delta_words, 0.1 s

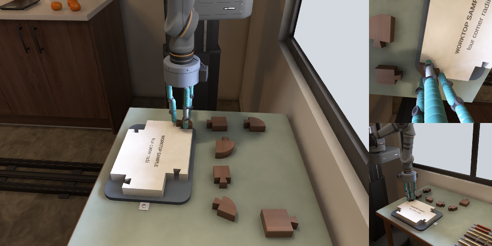R -12 504 688, 0 100 0, -65 0 -76, 39. Base. Camera 567, -1 60 80, 100 1 0

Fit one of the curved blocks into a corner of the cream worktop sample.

R left 1 down 8 close 10
